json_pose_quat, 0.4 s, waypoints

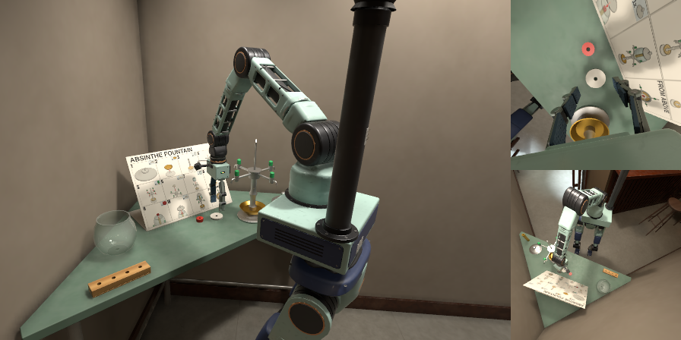R 516 -194 73, 0 0 -100, 90 -44 0, 76. Base. Camera -226 706 658, 50 -80 -35, -84 -54 5
{"arm": {"position": [0.516, -0.194, 0.073], "rotation": [0.002, 0.848, 0.530, 0.000], "gripper": 0.076}, "base": [0.000, 0.000, 0.000]}

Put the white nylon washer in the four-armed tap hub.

{"arm": {"position": [0.518, -0.192, 0.023]}}
